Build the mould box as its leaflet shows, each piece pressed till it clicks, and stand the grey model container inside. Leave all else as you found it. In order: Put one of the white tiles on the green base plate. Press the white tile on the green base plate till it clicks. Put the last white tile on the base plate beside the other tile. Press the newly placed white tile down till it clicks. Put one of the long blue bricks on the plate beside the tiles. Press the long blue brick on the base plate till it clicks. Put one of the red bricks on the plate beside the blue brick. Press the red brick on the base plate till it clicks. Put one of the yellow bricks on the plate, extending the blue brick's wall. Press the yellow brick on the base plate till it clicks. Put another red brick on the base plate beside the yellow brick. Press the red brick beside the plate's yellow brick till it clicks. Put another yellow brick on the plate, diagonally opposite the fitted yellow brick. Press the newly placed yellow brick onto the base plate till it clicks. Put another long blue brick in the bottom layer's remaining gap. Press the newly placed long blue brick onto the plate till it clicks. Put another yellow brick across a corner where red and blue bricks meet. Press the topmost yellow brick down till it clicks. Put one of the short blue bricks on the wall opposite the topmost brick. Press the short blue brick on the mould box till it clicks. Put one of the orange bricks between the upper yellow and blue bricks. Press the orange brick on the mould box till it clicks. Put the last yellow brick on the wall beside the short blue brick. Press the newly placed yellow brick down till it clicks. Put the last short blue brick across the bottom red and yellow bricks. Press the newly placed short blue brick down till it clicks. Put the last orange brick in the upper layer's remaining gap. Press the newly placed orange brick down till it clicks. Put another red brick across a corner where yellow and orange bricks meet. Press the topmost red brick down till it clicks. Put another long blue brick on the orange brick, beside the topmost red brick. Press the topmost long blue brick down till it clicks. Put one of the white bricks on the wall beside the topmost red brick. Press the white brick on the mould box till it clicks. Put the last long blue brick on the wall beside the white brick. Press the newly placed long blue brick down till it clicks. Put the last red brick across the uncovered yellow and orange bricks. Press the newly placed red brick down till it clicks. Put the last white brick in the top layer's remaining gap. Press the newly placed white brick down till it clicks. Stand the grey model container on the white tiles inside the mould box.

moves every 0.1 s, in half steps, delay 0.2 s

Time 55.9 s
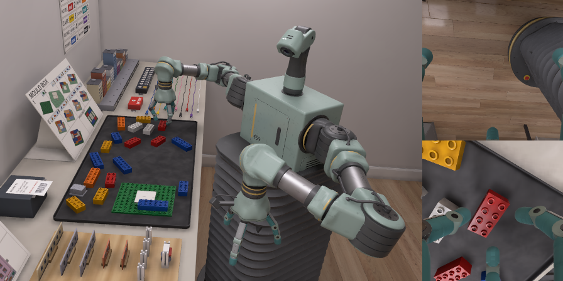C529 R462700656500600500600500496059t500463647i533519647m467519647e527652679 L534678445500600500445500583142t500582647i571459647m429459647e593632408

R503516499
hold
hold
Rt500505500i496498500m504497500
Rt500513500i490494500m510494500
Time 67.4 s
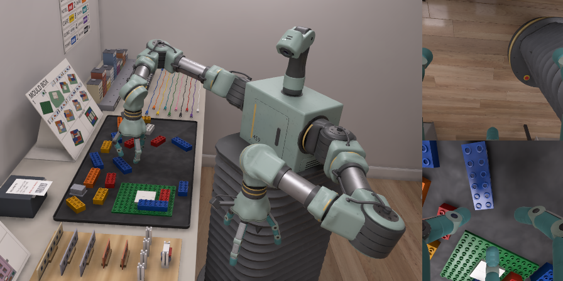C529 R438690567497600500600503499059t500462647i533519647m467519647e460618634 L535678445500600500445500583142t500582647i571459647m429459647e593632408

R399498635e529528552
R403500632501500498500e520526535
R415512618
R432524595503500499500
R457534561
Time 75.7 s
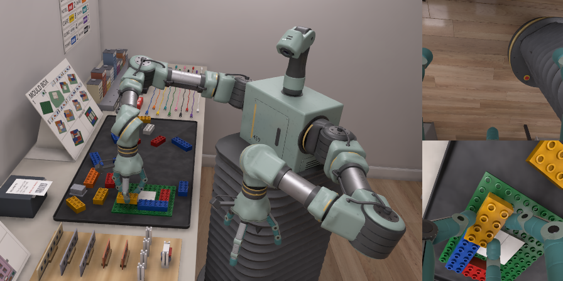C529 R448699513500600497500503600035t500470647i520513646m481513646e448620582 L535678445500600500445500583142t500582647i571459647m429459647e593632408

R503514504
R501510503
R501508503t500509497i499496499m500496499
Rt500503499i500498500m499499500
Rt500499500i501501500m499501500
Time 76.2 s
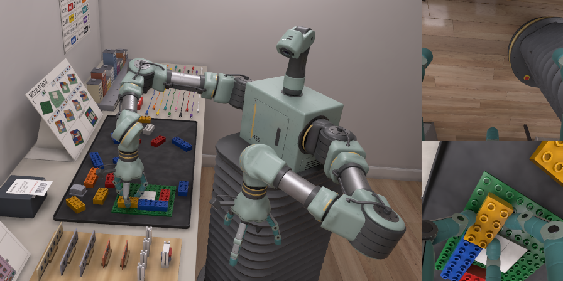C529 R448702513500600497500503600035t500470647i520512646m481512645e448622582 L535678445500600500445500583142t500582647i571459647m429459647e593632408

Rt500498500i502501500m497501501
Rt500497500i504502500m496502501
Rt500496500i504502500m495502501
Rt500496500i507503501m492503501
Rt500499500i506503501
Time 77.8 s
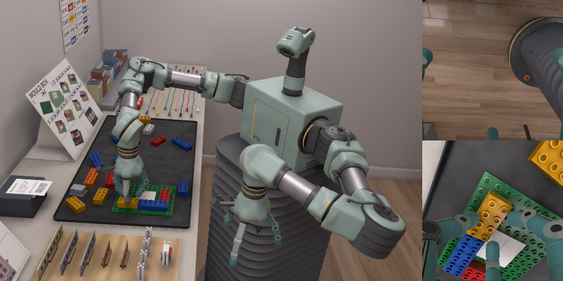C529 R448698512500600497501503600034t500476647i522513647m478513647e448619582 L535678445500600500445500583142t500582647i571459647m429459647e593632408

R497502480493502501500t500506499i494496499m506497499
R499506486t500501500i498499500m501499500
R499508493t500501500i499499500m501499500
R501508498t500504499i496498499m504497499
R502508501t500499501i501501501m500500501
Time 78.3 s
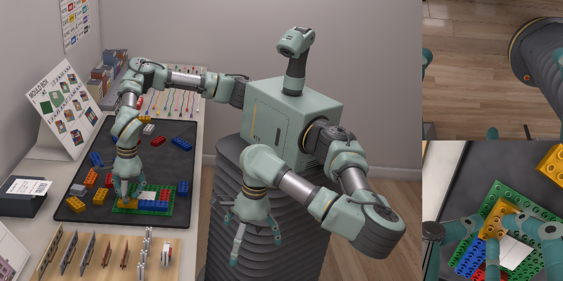C529 R447698508500600492502508600025t500480646i518510646m481511645e448621581 L535678445500600500445500583142t500582647i571459647m429459647e593632408

R502506501t500498501
R502504501
R500504500i503501501m498501501
R502510501m497501501
R501520503i504501502m497501502
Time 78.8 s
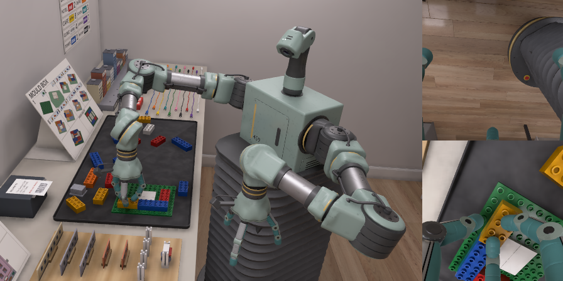C529 R447699508500600492502508600024t500479647i517510646m483510646e448622581 L535678445500600500445500583142t500582647i571459647m429459647e593632408

R502530505m496501502
R502540505i505501502
R501548507m495502503
R500544504i506502503
Rm494502504
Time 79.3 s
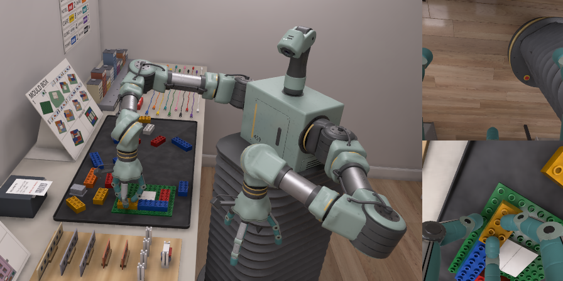C529 R447701508499600492502508600024t500478647i517510645m483510645e448623580 L535678445500600500445500583142t500582647i571459647m429459647e593632408

Ri506503505m493503505
Ri506504505
Rm492504506
R500542504i507504506m492504506
R501520503i508504506m491504506
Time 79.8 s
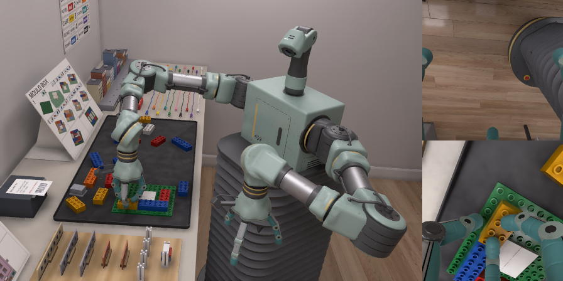C529 R447701508499600492502508600024t500478647i517510644m483510644e448623580 L535678445500600500445500583142t500582647i571459647m429459647e593632408

R500480500m490504507
R493444510499488497500i509505506
R483416527500468500500i510504505m489504505
R470412552500440500500t500492500i514506502m489505501
R462440573502416501500t500484500i511506497m491506497
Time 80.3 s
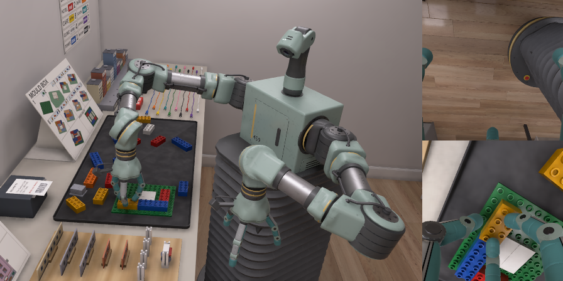C529 R446695508500600493496507600036t500478647i524514650m475514651e449619582 L534678445500600500445500583142t500582647i571459647m429459647e593632408

R453472581504398502500i507504496m494504496
R448492581504390502500
R447496578505384503500i500500498m499501498
R450498578505384503500
R451496580504384505500
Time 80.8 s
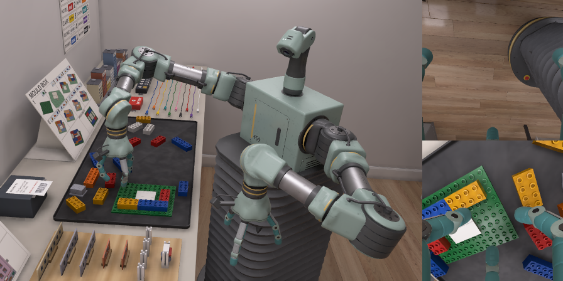C529 R437688524503600496434505575059t500463647i533519647m467518647e449613593 L535678445500600500445500583142t500582647i571459647m429459647e593632408

R450498582502384505500
R450510582502392505500
R455532576502408505500
R466548556501432503500
R481552535501460503500
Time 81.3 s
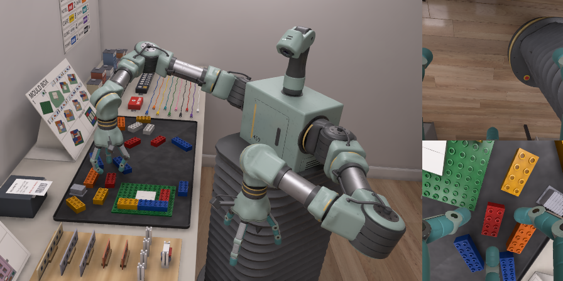C529 R426689540501600499400501508059t500462647i532518646m467519646e451613604 L535678445500600500445500583142t500582647i571459647m429459647e593632408

R492540516
R499522506
R501508503500498500500
hold
hold
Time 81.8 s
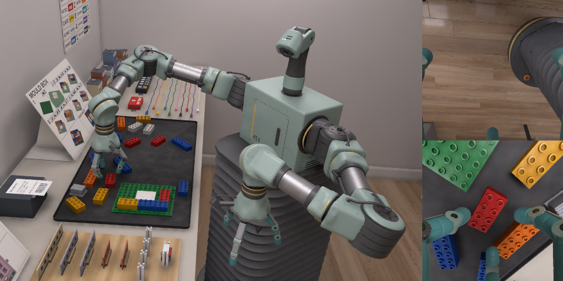C529 R423697544500600500400500491059t500462647i532518646m467519646e450617606 L535678445500600500445500583142t500582647i571459647m429459647e593632408

R502498501
hold
hold
R503498499
hold
R503498499
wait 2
R504504500
R505510498
R505522498
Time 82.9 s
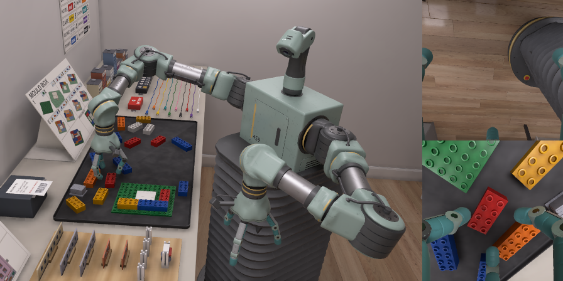C529 R423697544500600500400500491059t500462647i532518646m467519646e450617606 L535678445500600500445500583142t500582647i571459647m429459647e593632408

R504530497
R503532499
R502528501
hold
R504508502
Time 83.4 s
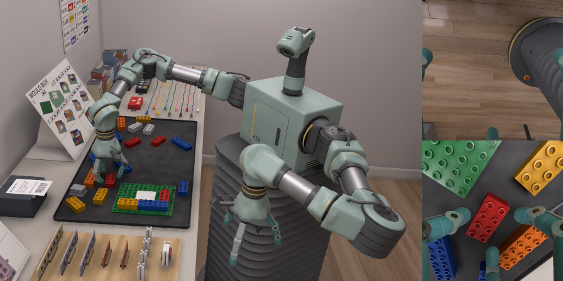C529 R424703543500600500400500491059t500462647i532518646m467519646e449620605 L535678445500600500445500583142t500582647i571459647m429459647e593632408

hold
Rt500505500i497498500m504498500
Rt500512500i490494500m510494500
Rt500512500m510494500
Rt500512500i490494500m510494500
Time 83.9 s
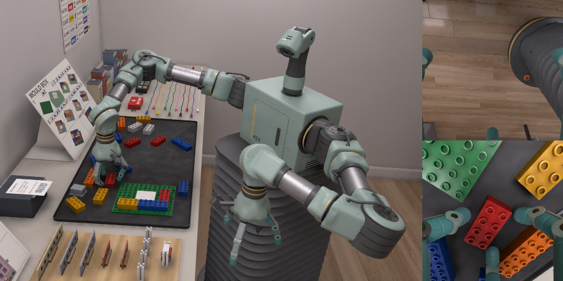C529 R424704543500600500400500491055t500465647i531518646m469518647e449621605 L535678445500600500445500583142t500582647i571459647m429459647e593632408

Rt500502499i499499499m501499499
Rt500505497i496496497m504496497
Rt500508496i493494496m507494496
hold
Rt500510497i492494497m507495498
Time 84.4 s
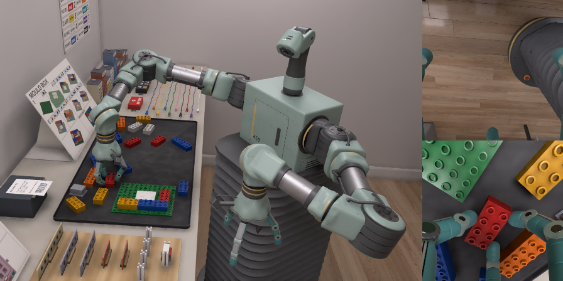C529 R424704543500600500400500491041t500471647i524515646m476515646e449621605 L535678445500600500445500583142t500582647i571459647m429459647e593632408

Rm504496499
Ri494493497m502496499
Ri496492498
Ri499492499m500494499
R504478497
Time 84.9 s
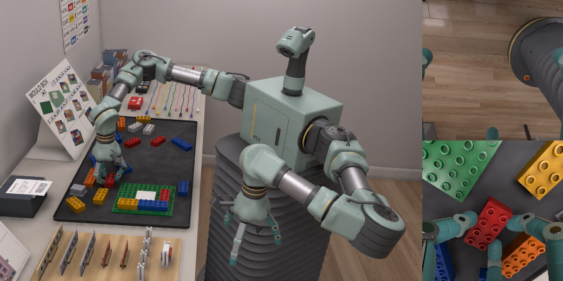C529 R424704543500600500400500491034t500471647i519515645m481514645e449621605 L535678445500600500445500583142t500582647i571459647m429459647e593632408

R509444491
R529424466500504500500e506452476
R560428430501508498500
R582452405502512496500i500492498m499494499
R588474397500514496500
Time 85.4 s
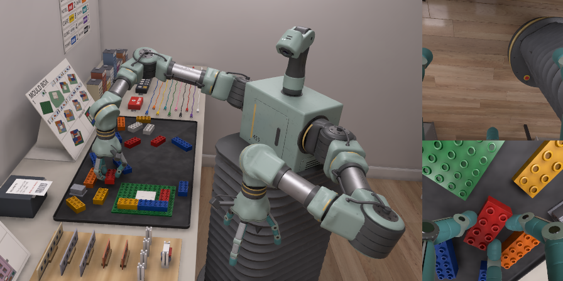C529 R426697540500600500400500492035t500471647i520514645m481514645e450615603 L534678445500600500445500583142t500582647i571459647m429459647e593632408

R575494413
R551510441499508497500
R530518468i496496498m503496498
R514520487
R506514497
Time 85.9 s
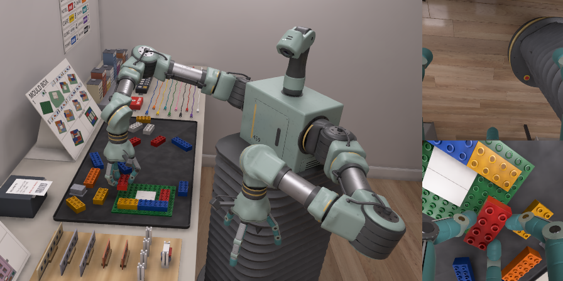C529 R441694523502600500400502499035t500471647i520513645m481513644e449614589 L535678445500600500445500583142t500582647i571459647m429459647e593632408

hold
hold
hold
R501498503
hold
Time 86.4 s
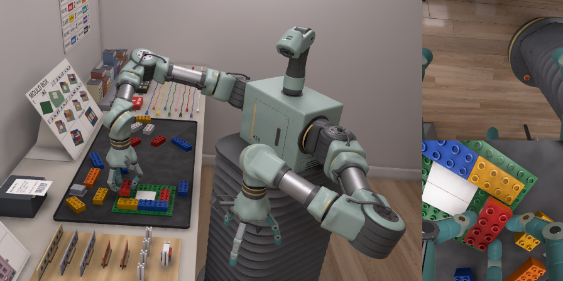C529 R442696522503600500400503500034t500471647i519515645m482514644e449615589 L535678445500600500445500583142t500582647i571459647m429459647e593632408

Ri497494499m502495499
hold
R501498503
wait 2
R500498504
R500502504
R500510504i497493498m502494499
R501520503
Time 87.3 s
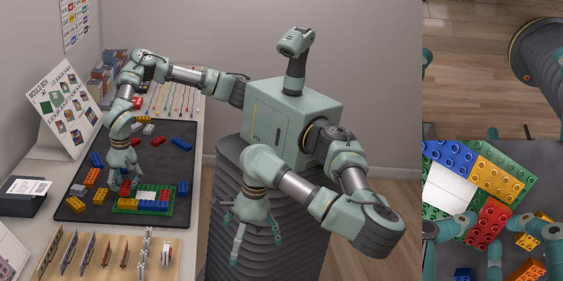C529 R442696522503600500400503500034t500471647i519514645m482514644e449615589 L535678445500600500445500583142t500582647i571459647m429459647e593632408

R502524501
R502524501
R502520501
R502514501
R502510501
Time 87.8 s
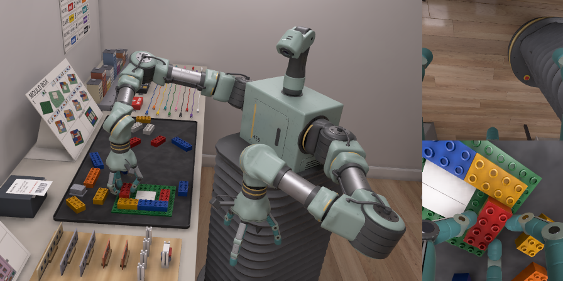C529 R441701522503600500400503500034t500471647i519514645m482514645e448618588 L535678445500600500445500583142t500582647i571459647m429459647e593632408

R502506501t500507498i498495499m502495499
R502504501t500502499i499498499m501498499
Rt500499500i501500500m499500500
Rt500498500i502501500m498501500
Rt500497500i504502500m497502500
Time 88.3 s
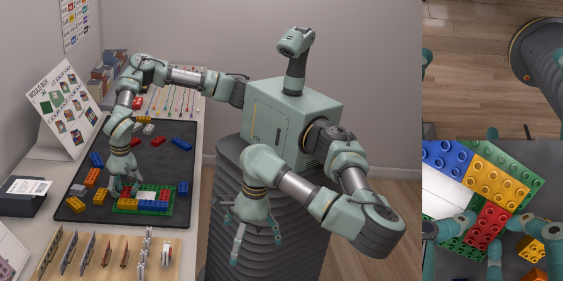C529 R441702522503600500400503500035t500470647i519515645m482514645e448619588 L535678445500600500445500583142t500582647i571459647m429459647e593632408

Rt500496500i505502500m496502500
Rt500496500i508502501m492503501
Rt500498499m492502501
Ri505501501m493501501
Ri503500501m496500501
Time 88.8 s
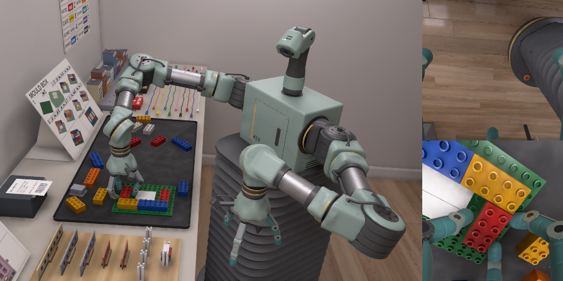C529 R442703522503600500400503500049t500465647i527517646m474517645e448619588 L535678445500600500445500583142t500582647i571459647m429459647e593632408

hold
hold
R501484503
R501470503t500503500i496498500m503498500
R504462502t500511500i490494500m510494500
R508466502501500498500i490494500
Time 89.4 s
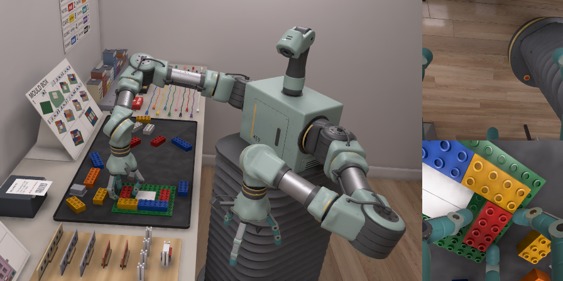C529 R441701522503600500400503500052t500466646i529517647m471517646e448618588 L535678445500600500445500583142t500582647i571459647m429459647e593632408

R514476503500502496500t500509500i495497500m504498500
R521488502499502493500i497498500m504498500
R523496503499502493500t500501500i497498499m503498499
R521502502499502493500t500504499i492495497m508495498
R516510504t500501500i498499499m501499500
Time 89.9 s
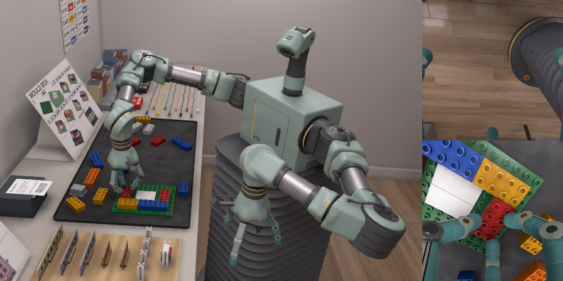C529 R444697522506600500400506500030t500477646i520511647m480512646e449616589 L535678445500600500445500583142t500582647i571459647m429459647e593632408

R510518503t500504499i496498499m504498499
R504528502t500499501i503502502m497502502
R501536503m498501501
R501540503i504502502m497502502
R501546503501500498500i505503502m497503502
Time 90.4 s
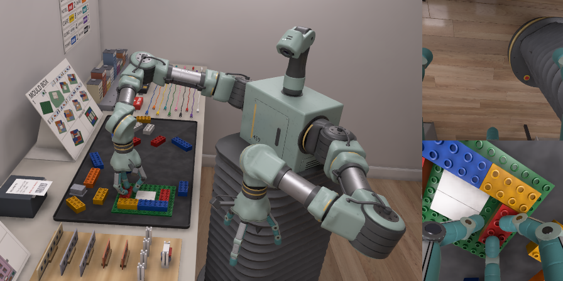C529 R446700522507600499400507501022t500479646i515509645m483509645e448618589 L535678445500600500445500583142t500582647i571459647m429459647e593632408

R501542503i506504503m496504503
Ri508505504m496505504
Ri509506505m496506505
R503538506i510507506m497507506
Ri511508507
Ri512509507m496508507
R506516506i513510507m495509507
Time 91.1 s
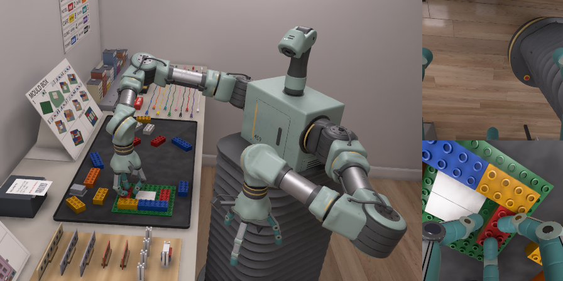C529 R445701522506600499400506502021t500478647i515507643m483507643e448619588 L535678445500600500445500583142t500582647i571459647m429459647e593632408

R509478505i514511508m494510508
R495444497502506496500i515511508m493511508
R470418484500518500500i514509506m492509506
R436416466498538504500t500492500i517510502m489507501
R403442449499562506500t500491500i504501497m494500497
R380472436503578508500t500492500i498497496m497497496
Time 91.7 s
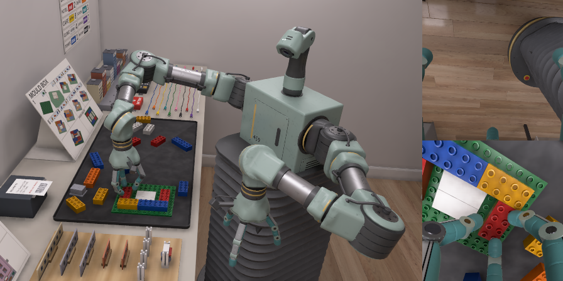C529 R443693521507600500400507507040t500478647i528518651m477518651e449614588 L534678445500600500445500583142t500582647i571459647m429459647e593632408

R369490431503584508500i494495496
R376504435504580509500m500498498
R396524445503566508500
R421542461503548506500
R453548477
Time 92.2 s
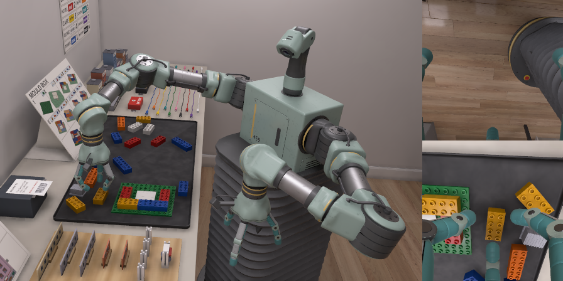C529 R419689508502600499417502556046t500469647i527516647m473515647e451618568 L534678445500600500445500583142t500582647i571459647m429459647e593632408

R478542491501512503500
R494526499
R499512502499502502500
hold
hold
